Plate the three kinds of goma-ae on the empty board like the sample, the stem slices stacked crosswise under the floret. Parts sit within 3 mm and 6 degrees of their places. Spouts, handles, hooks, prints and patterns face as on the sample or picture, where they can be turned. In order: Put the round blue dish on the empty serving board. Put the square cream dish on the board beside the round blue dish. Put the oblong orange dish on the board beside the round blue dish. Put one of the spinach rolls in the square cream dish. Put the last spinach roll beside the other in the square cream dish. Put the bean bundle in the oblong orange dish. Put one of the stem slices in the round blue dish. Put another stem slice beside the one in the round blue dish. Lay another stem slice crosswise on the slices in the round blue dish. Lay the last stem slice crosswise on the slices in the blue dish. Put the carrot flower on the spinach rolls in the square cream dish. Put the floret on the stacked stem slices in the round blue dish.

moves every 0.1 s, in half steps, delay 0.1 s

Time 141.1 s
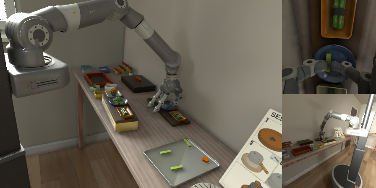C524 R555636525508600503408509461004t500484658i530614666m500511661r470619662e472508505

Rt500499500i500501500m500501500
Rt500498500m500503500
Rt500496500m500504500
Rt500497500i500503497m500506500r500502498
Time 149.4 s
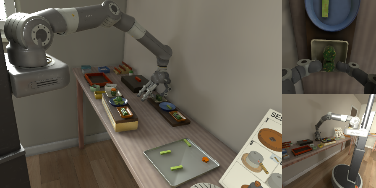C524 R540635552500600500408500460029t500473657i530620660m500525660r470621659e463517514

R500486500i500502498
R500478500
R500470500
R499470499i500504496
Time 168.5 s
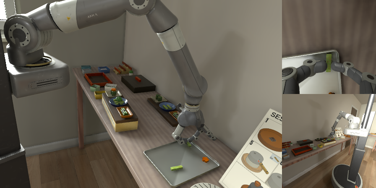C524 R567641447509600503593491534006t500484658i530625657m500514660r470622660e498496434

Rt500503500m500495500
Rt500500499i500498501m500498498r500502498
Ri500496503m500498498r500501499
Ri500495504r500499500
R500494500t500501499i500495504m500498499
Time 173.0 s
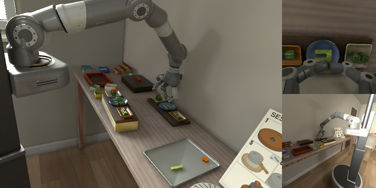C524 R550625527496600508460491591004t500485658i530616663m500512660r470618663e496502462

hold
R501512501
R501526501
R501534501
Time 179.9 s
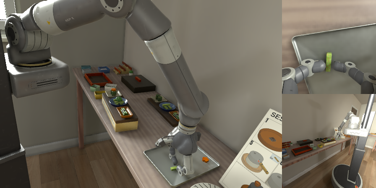C524 R547641406498600505468495595015t500480658i530624657m500518660r470625657e487495393

hold
Rt500505500m500495500
hold
Rt500505500m500495500
Rt500504500m500494500
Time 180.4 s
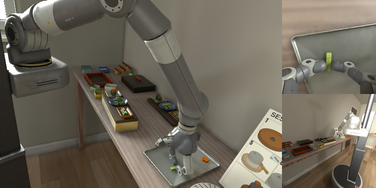C524 R547641406498600505468495595009t500483658i530624657m500515661r470625657e487495393

Rt500503500m500495500
Rt500499500m500499499
Rt500500499i500497502m500498498r500497503
Ri500495504r500495505
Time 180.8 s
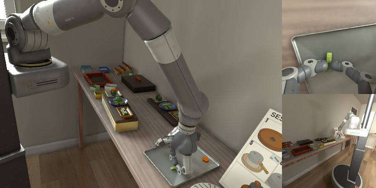C524 R547641406498600505468495595004t500485658i530624657m500512662r470625657e487495393

R500498500t500502499i500494505m500497499r500494505
R500492500r500497502
R500482500i500496503r500499501
R500474500i500497502r500497502
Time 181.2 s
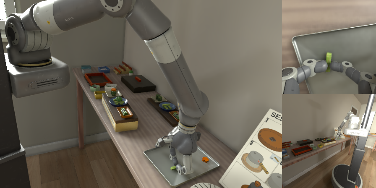C524 R547640406498600505468495595004t500484658i530619662m500512661r470619662e487495393

R500468500
R500466500i500499501r500498501
R500474500r500499501
R500486500
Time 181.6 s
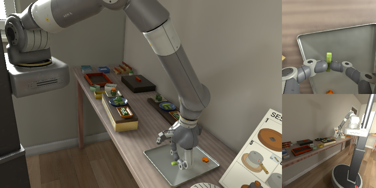C524 R547634406498600505468495595004t500485658i530616664m500512661r470616664e484490393

hold
hold
R500490511
R502478526
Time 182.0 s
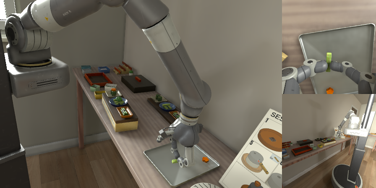C524 R547632406498600505468495595004t500485658i530616664m500512661r470616664e484489393

R503470552
R503468577501498501500
R504470592e507482540
R505472599501498501500e509484541
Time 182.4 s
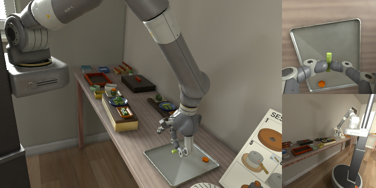C524 R548626417498600505467494594004t500485658i530616664m500512661r470616665e484484399

R505474602
R505478602503498500500
R505484605504498502500
R507486603504498502500
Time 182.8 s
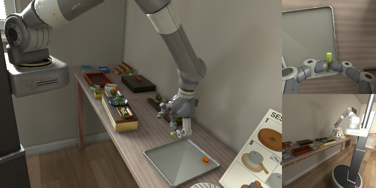C524 R549621439498600506466493594004t500485658i530616664m500512661r470616665e486481409

R507490603503496500500
R504492603503496500500
R505494605
R505494605503498500500
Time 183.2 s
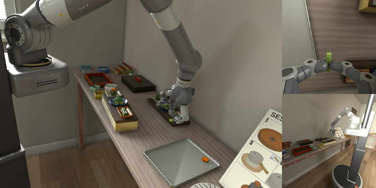C524 R550618462497600508464491593004t500485658i530616664m500512661r470616665e490482420

R505498605504498502500
R505500605504498502500
R505504605503496500500
R505508605
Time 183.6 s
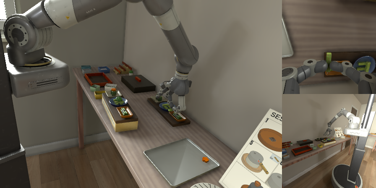C524 R552618485495599510463489592004t500485658i530616664m500512661r470616665e493486433

R505512605503498500500
R504516601
R506520591503498500500
R505520578
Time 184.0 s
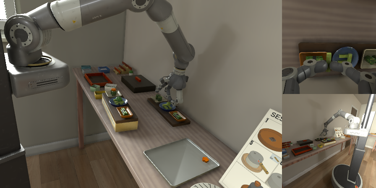C524 R553620508494599511461487591004t500485658i530616664m500512661r470616665e496494447

R503520552
R500518530
R500510511
R501504501
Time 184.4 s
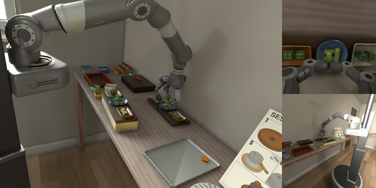C524 R553625521494599512461487591004t500485658i530616664m500512661r470616665e498501456

hold
hold
R500512500503498500500
R500526500
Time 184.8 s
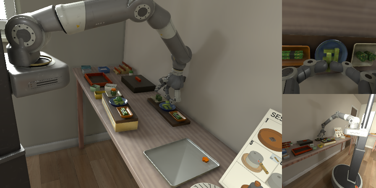C524 R553625521494599512461487591004t500485658i530616664m500512661r470616665e498502456

R500532500e509526495
R500530500
R499522499
R499516499
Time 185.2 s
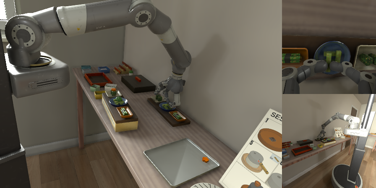C524 R553631521494599513460485590004t500485658i530616664m500512661r470616665e499506455

R500508500
hold
hold
hold
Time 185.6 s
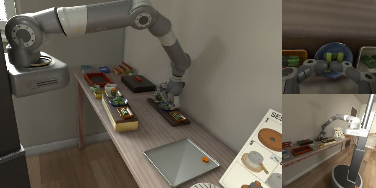C524 R553634521494599513460486590004t500485658i530616664m500512661r470616665e500508456

Rt500501500m500498499
Rt500500501m500499500
Rt500498500m500502500
Rt500497500m500503500
Rt500495499i500501500m500506500r500501500
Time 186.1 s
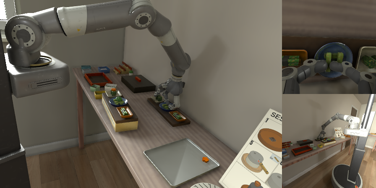C524 R553634521494599513460486590004t500484659i530616664m500511661r470616665e500508456

Rt500497500i500505496r500505496
Ri500506495r500506495
Ri500506495
Ri500505496m500500499r500505496
